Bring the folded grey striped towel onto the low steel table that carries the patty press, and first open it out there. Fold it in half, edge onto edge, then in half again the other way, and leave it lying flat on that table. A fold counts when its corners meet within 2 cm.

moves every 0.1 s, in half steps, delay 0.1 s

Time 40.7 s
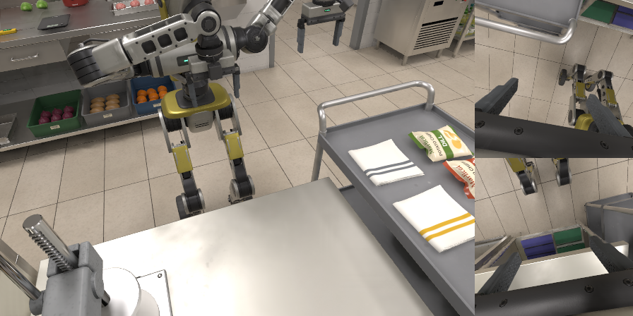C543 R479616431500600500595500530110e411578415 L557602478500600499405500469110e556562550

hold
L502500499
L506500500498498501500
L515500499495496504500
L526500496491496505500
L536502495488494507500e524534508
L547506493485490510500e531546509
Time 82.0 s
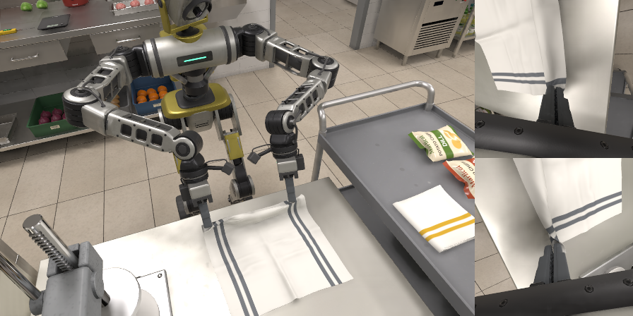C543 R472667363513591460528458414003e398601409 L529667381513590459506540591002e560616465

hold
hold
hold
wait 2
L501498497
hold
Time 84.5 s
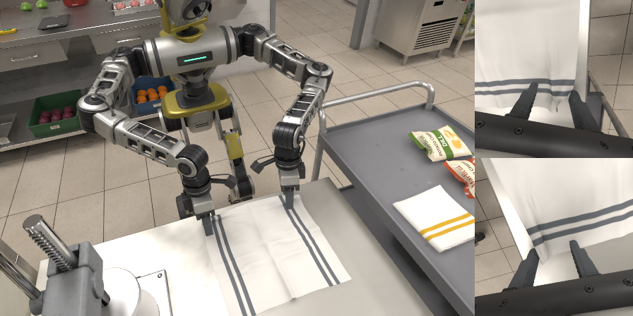C543 R470674367504599486530485406050e405606408 L528674387505599486500514599050e555618460

R499504498515500505500 L504504500513488506500
R498508501527500509500 L508506503526478512500
R498506516531500509500 L502506516532474511500
R491502533529500508500 L495502532531474507500
R486500542519500505500 L493498543519474504500
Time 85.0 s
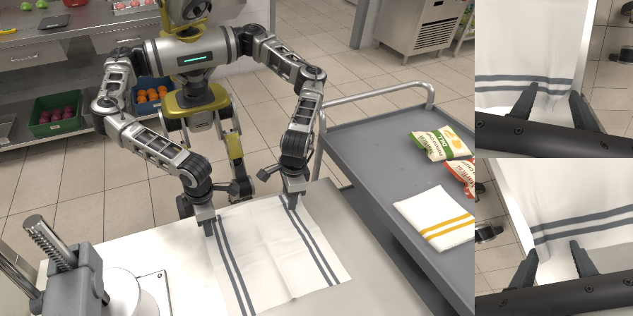C543 R470675369499600505530505405050e412609409 L528675389499600506484494599050e549619456

R483500545 L493500548506476500500
R482500548 L494500552501484497500e542502531
R483498545498500501500 L493496548e538500532
R490484530496500500500 L498484533495498498500e535490529
R498468511490500495478 L504472516489498498478e528488522
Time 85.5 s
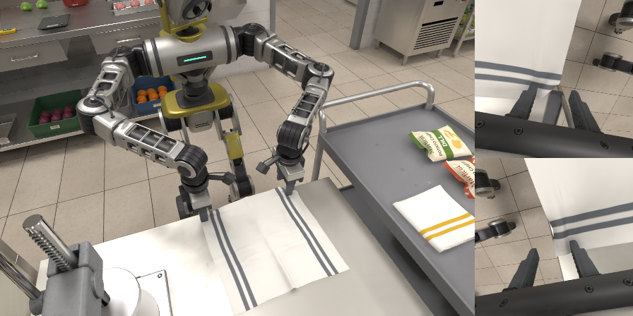C543 R466675380497599510530510405050e405608408 L526674401498599510470489595050e556619461

R507466484483500494500 L515468490483500496500e518486514
R515478460481500495500 L525478469483500494500
R516504453488500496500 L525504460488500496500
R514524458493500498500 L518524463493500498500
R508522476 L508522477
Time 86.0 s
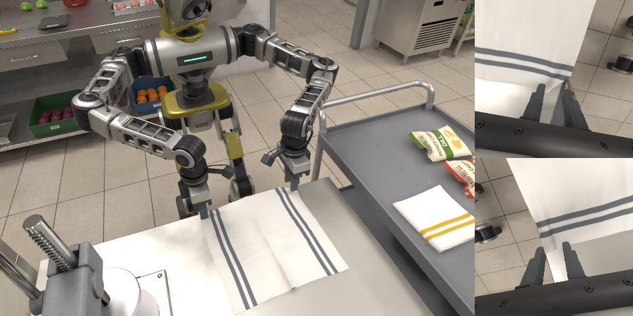C543 R468669375501600497530496405028e403605408 L531669397501600498469503595028e560617465

L503508492497502499500
R500500500 L500500500
L501500502500500500500
R500498500 L500498500
R501476497504506499500 L499476498503494503500
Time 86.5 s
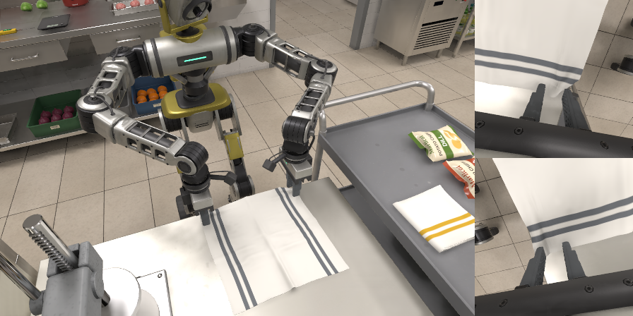C543 R469672372501600495531495405028e405606408 L532672395502600496469504595028e559618464

R502454495507512497500e509472501 L500454494506486504500
R509458484505524492500e507478502 L504458481501474508500
R515476473502538484500 L507476467493460516500
R522492462501552474500 L509492456484448521500
R524500452498560467500 L509500450480438525500
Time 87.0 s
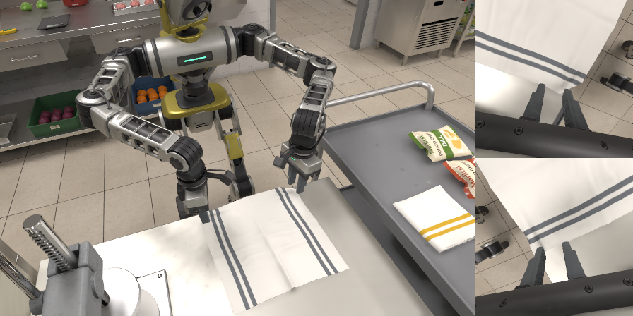C543 R471664368510600498508497400028e406603409 L533664389493600494447502585028e557615462

R527502449496564463500 L511502444478434526500
R529504446495564464500 L514504441477434524500e508510510
R530504444486564465500 L514504441472434517500e509514512
R530504445480564469500 L514504441468434510500e509516512
R529506448476564471500 L511504444466434507500
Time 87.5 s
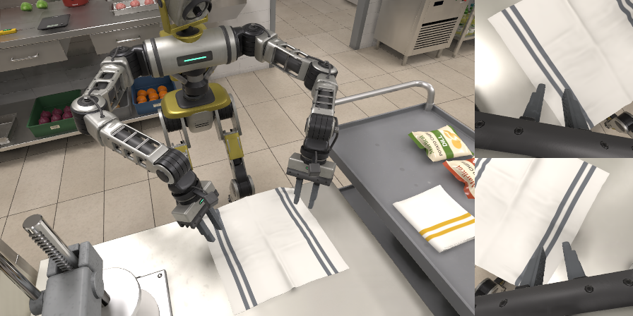C543 R479665353535591476448498414028e402607408 L536665374487592463407501537028e559619464

R526506451477562473500 L512506446466436507500
R522512457481550477500 L509512451472448506500
R522520462487536483500 L510520458481462505500
R515534466493520492500 L509534467491480504500
R510540475497508497500 L508542476496494501500
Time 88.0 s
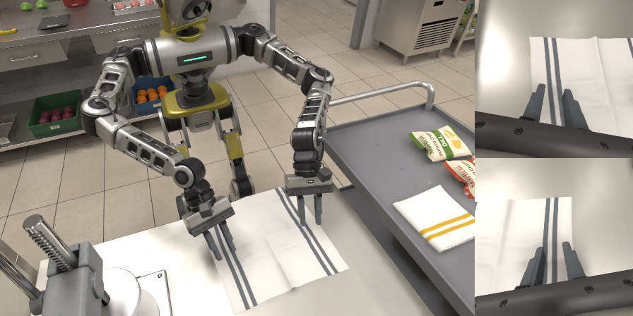C543 R485668341535577446416500446028e406609408 L539668361505580440400500491028e557624463

R503536486 L505536485
R502526493 L503524490
R504512488 L505512485
R507510478 L510508475
R508510471 L511508466
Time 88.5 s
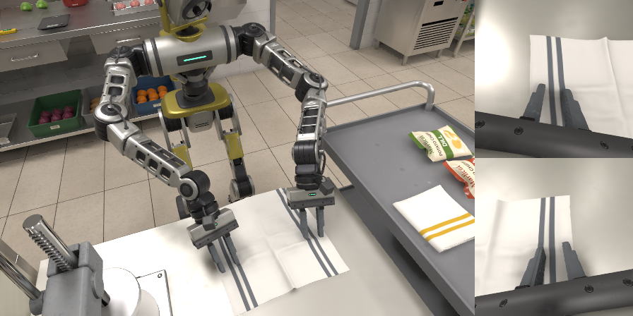C543 R487674337534576444415500447028e412614409 L540674356506579439401499490028e552628460

R508510471 L512508463
R509508473 L512508465
R508504476 L510504470
R504482488 L505482485
R498456501503496501500 L502456499502502499500
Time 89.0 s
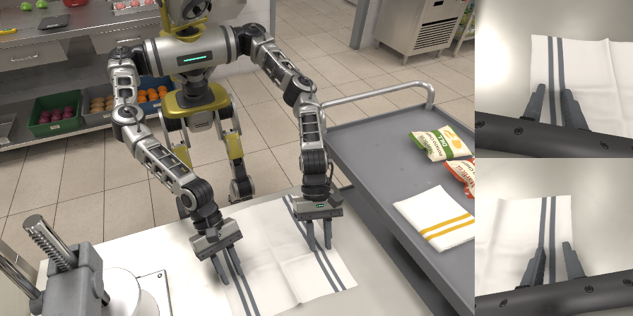C543 R489674330534576445415500447028e422618412 L543674348506579440401499490028e542625453

R491448516505484507500 L496446519507516497500
R482466532511468513500 L490462536516534496500
R477484545517450521500 L488482552526550494500
R472492556521438526500 L486490563532564494500
R472496560524432529500 L483492568534570493500
